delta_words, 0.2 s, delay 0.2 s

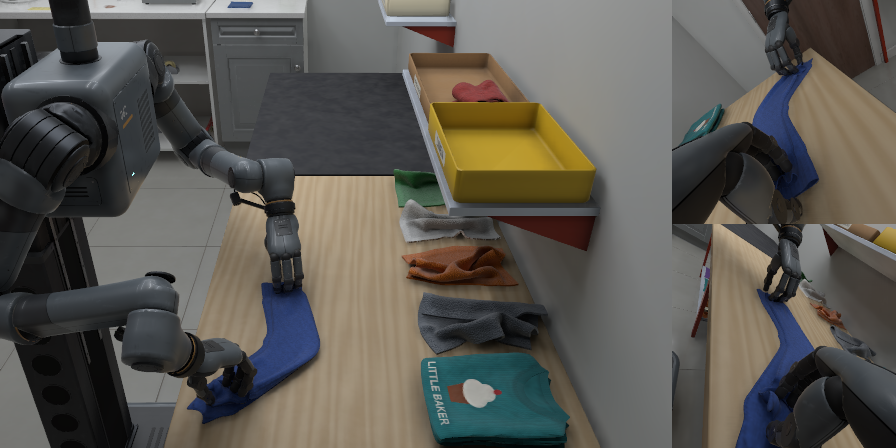R -191 760 733, 3 100 3, 66 -4 75, 26, tips 17 26 124, 25 68 125, 6 69 125, -14 68 121. L -116 763 1046, 0 100 -3, -24 3 97, 32, tips 17 -24 124, 26 -72 124, 6 -73 124, -15 -70 121. Base. Camera 782, 0 51 86, 100 0 0

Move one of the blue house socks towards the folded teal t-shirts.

R left 5 near 5 tipaway 0 open 13t500492500i500508500m500508500r500507500 L left 2 away 6 tipaway 0 open 14t500506500i500491500m500493500r500493500 B500500500
